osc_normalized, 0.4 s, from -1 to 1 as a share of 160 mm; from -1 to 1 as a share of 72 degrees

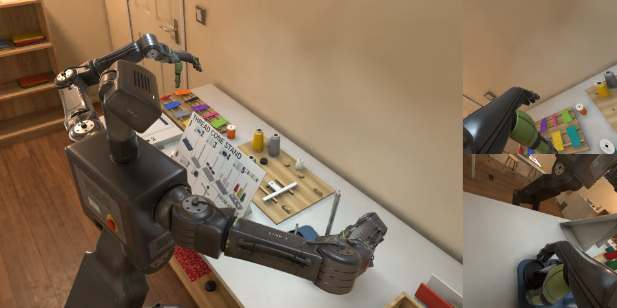R 373 -403 27, -1 0 -100, -58 81 0, 65, tips 15 6 124, 24 87 125, 6 87 125, -10 41 63, -21 40 58. L 543 370 330, 26 0 -96, -96 1 -26, 96, tips 15 12 123, 21 -106 124, 4 -106 125, -13 -107 122, -28 -104 102. Base. Camera -338 -675 1008, 58 53 -61, 69 -72 2

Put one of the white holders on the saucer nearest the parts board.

[0.001, 0.002, 0.096, 0.000, 0.000, 0.000, -0.36, 0.000, 0.000, 0.000, 0.000, 0.000, 0.000, 0.000, 0.000, 0.000, 0.004, -0.011, 0.010, -0.003, -0.007, 0.009, 0.000, 0.000, 0.000, 0.000, 0.000, 0.000, -1.00, 0.000, 0.000, 0.000, 0.000, 0.000, 0.000, 0.000, 0.000, 0.000, 0.000, 0.000, 0.000, 0.000, 0.000, 0.000, 0.000, 0.000, 0.000]
